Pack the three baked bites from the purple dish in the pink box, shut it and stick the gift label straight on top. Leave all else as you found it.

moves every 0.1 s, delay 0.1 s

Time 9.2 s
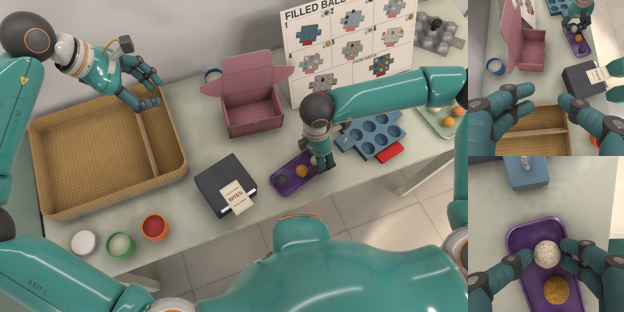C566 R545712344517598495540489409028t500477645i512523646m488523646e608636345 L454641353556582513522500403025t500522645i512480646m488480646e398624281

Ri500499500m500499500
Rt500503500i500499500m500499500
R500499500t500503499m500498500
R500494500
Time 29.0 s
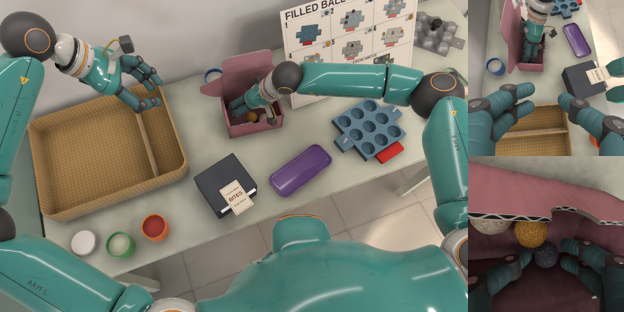C566 R497713384457588520418471452032t500475645i512524646m488524646e592647348 L454641353556582513522500403025t500522645i512480646m488480646e398624281

hold
R501495500
R502489499
R504481498
R506474497
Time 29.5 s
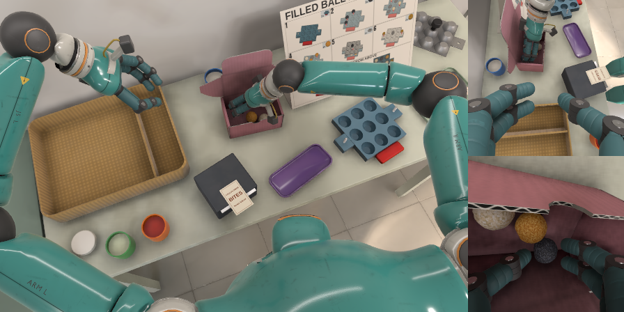C566 R498710384457588521418471452033t500475645i512524646m488525646e593645348 L454642353556582513522500403025t500522645i512480646m488480646e398624281

R507469497500499499500
R508468496501497499500t500504500i500497500m500497500
R509468492503491498500i500496500m500496500
R509467488507482496500
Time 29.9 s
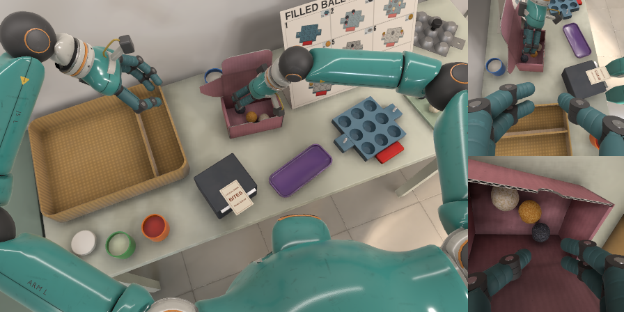C566 R501698382457588520418472450032t500475645i512524646m488524646e597638348 L454641353556582513522500403025t500522645i512480646m488480646e398624281

R509467486512471493500t500503499 L501501500
R508468486515462491500t500508498i500495499m500495499 L502503500499497500500t500501500i500498500m500498500
R505471489517457490500t500502500i500499500m500499500 L508512503498489502500
R502473492518455490500t500505499i500496499m500496499 L515522506497480505500
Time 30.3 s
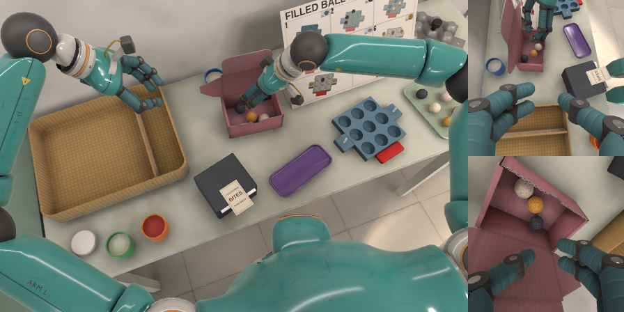C566 R505683377457589517444490418022t500481645i512520646m488520646e602630346 L455642353555582513524500403026t500522645i512479646m488479646e398624280

R501475497517455491500t500496501i500501501m500501501e497486499 L522533509497471506500
R500477500516456492500e495488499 L528540510497464506500
R499480501516458493500i500502501 L529542510498462505500
R499482503515460494500 L528540510500463504500
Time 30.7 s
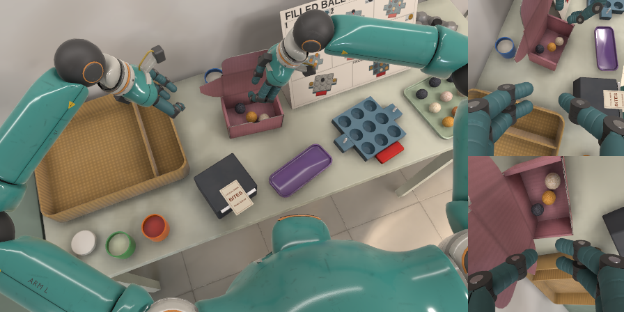C566 R505672374459590512509517402021t500481645i512519646m488519646e601625346 L463656357539587529561499421028t500523645i512478646m488478646e398625281

R499485504514461494500 L527540510502463502500
R498485505514461495500 L527540511505463500500e520519533
R498485506515461495500 L527539511507463499500e526526538
R498485507515458496500 L528541511509463498500
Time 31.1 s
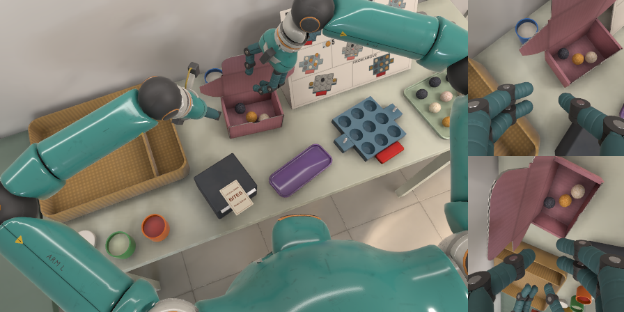C566 R505664376461592508564534431023t500479645i512520647m488520647e597623346 L475674361514587546594503466028t500523645i512478646m488478646e405629292

R498485508516454496500 L527538511511465498500
R499487510517453496500 L521529508509473498500
R499488510516453497500 L513518505506483498500
R498489510516453497500 L505508502503492499500
